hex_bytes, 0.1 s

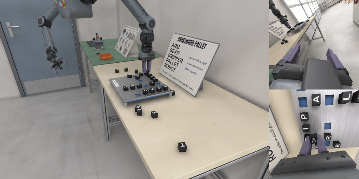R 70 388 1055, 0 100 0, -88 0 -47, 24. L -597 454 1317, 64 20 -75, -68 60 -42, 94. Base. Camera 1324, -1 45 89, 100 2 0

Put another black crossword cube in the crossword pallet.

78A8407F87F68095C4D81800800800800800800000800800800
